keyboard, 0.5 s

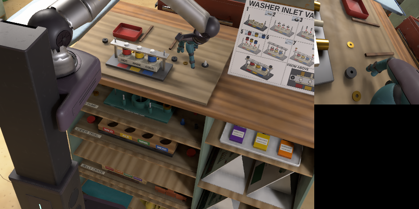R 148 936 1287, 0 100 0, -38 0 92, 96, tips 15 -11 123, 23 106 124, 6 104 126, -10 40 66, -22 40 59. Base. Camera 1856, 2 68 73, 100 -3 0

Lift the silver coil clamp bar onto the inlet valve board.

> a27 r45 s4 e10 x22 thumb 0 16 1 index 1 -16 1 middle 0 -16 0
